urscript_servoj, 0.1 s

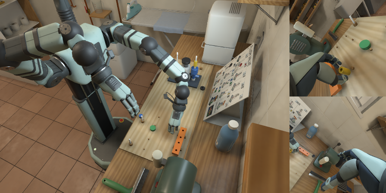R joints 153 28 54 89 67 -23 -31, 538 -189 417, 0 0 -100, 100 0 0, 81, tips 13 -10 103, 18 89 104, 3 90 105, -11 90 102. L joints 98 -7 -5 45 -47 -28 -37, 607 17 50, -1 0 -100, -24 97 0, 32, tips 13 -17 105, 20 -62 105, 5 -61 106, -9 -33 55. Torso joints 828. Base. Camera 852 -433 883, -45 49 -75, 80 59 -9
servoj([2.6641, 0.4882, 0.9474, 1.5569, 1.1732, -0.3959, -0.5464]) # right
rq_move(0) # right
set_thumb([0.013, -0.010, 0.103]) # right
set_index([0.018, 0.089, 0.104]) # right
set_middle([0.003, 0.090, 0.105]) # right
set_ring([-0.011, 0.090, 0.102]) # right
servoj([1.7143, -0.1257, -0.0855, 0.7891, -0.8128, -0.4804, -0.6474]) # left
rq_move(153) # left
set_thumb([0.013, -0.017, 0.105]) # left
set_index([0.020, -0.062, 0.105]) # left
set_middle([0.005, -0.061, 0.106]) # left
set_ring([-0.009, -0.033, 0.055]) # left
set_torso([0.828])
set_base([0.000, 0.000, 0.0000])

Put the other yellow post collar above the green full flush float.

servoj([1.6964, -0.1248, -0.0842, 0.7749, -0.8066, -0.4785, -0.6534]) # left
rq_move(179) # left
set_thumb([0.013, -0.021, 0.105]) # left
set_index([0.020, -0.056, 0.105]) # left
set_middle([0.005, -0.055, 0.106]) # left
